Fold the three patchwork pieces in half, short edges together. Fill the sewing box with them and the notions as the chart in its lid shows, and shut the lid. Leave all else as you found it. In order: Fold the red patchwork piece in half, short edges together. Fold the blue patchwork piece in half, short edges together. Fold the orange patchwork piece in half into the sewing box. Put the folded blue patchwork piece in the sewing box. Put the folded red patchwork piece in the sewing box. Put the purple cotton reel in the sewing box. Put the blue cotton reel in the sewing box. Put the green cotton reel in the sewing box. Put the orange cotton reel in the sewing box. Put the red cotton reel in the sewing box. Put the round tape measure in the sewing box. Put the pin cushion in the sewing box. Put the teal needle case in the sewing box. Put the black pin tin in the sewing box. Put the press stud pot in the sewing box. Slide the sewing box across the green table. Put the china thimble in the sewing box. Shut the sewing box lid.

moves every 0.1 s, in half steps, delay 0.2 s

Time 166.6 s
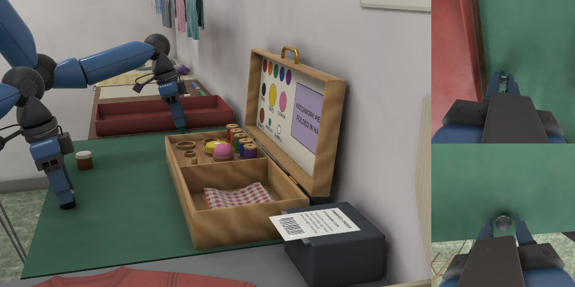C518 R423598475520598506527500404047e348553424 L473595592524597500498500400018e386548562

R500498500500500500460
R500498500500500500460
R500500500500500500460
R500500500500500500460
R500500500500500500467
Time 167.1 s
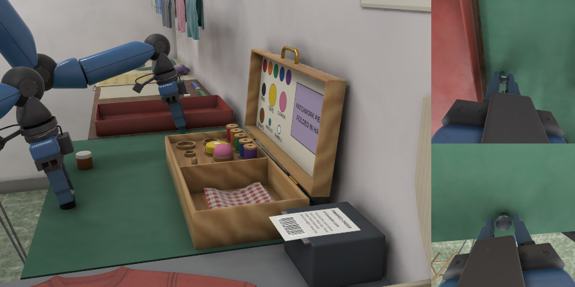C518 R423598475520598506527500404032e348553424 L473595592524597500498500400018e386548562

hold
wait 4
R504484501
R509468507
R521458517
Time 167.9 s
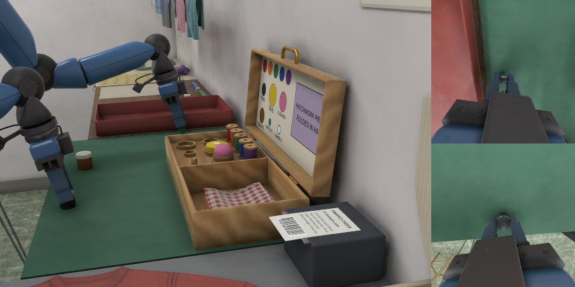C518 R423596475520598506527500404031e348554424 L473595592524597500498500400018e386548562

R535456525
R551456538
R563458552498502500500
R571462559498504500500
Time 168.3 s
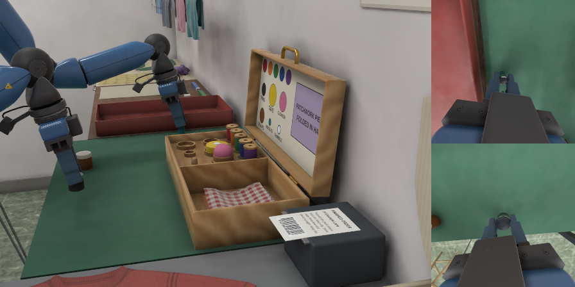C518 R431587480520598506527500404031e358556431 L473595592524597500498500400018e386548562

R573468561
R571472559502502500500
R573474559502504500500
R573478561
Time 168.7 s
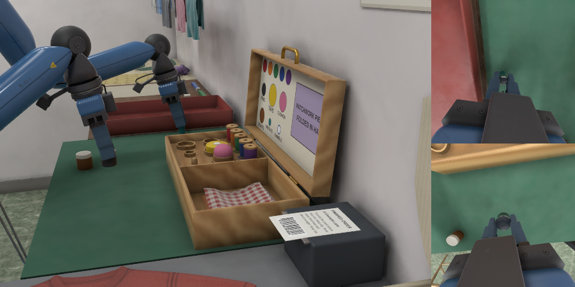C518 R446580493520598505525500403031e378557446 L473595593524597500498500400018e386548561

R575482561500502500500
R577488560500504500500
R577492560
R577494560502502498500
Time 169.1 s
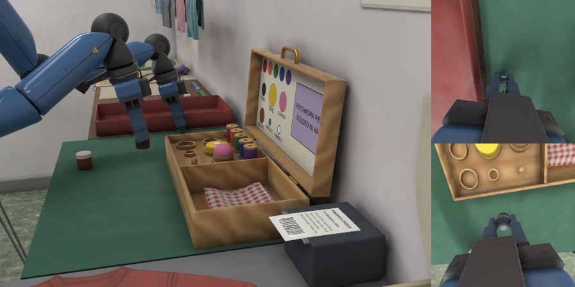C518 R463576507519598504522500402031e394552459 L473595593524597500498500400018e386548561

R577496558502504498500
R579496558
R578496556502502498500
R567500548502502498500
